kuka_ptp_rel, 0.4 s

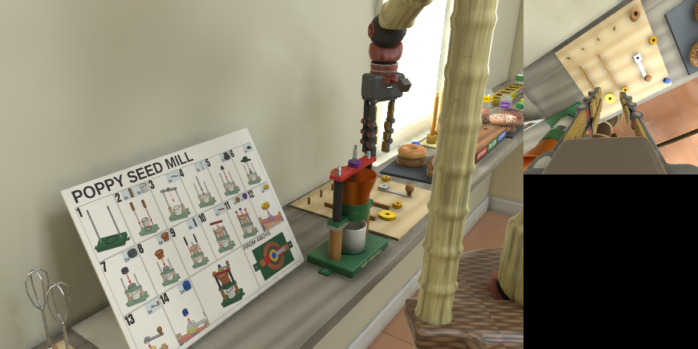R joints -16 16 28 84 0 52 -12, 613 167 177, 0 0 -100, 47 -88 0, 38. Torso joints 249. Base. Camera -594 388 564, 93 5 -36, 5 -100 -1

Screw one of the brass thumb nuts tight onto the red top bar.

PTP_REL {A1 4.23, A2 12.46, A3 -2.38, A4 -11.58, A5 0.41, A6 1.37, A7 -27.45}
GRIP(38.2)
